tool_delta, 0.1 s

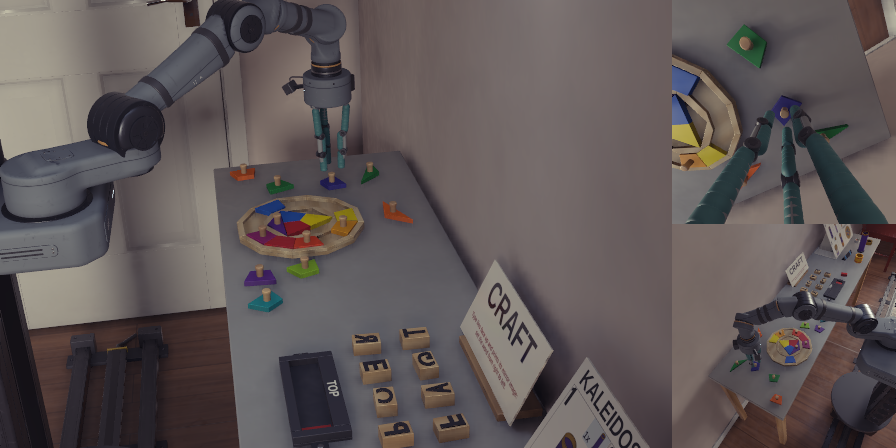R -47 814 1946, 0 100 0, -32 0 95, 30. Base. Camera 872, -2 44 90, 100 4 0

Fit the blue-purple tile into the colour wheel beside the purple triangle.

R500500501500500500500 B500500500
